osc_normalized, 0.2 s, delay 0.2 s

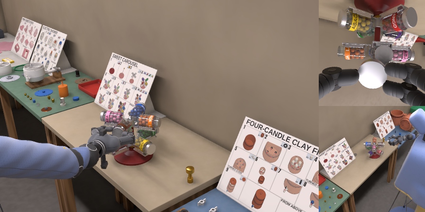R 588 -396 203, 75 62 -21, -64 77 1, 35, tips 0 -30 159, 15 28 160, -15 27 160. Base. Camera -6 -1582 899, 50 76 -41, 82 -57 -5

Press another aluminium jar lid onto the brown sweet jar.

[-0.018, 0.015, -0.028, 0.018, -0.021, -0.005, 0.73, 0.000, 0.000, 0.000, 0.000, 0.000, 0.000, 0.000, 0.000, 0.000, -0.001, 0.000, -0.001]
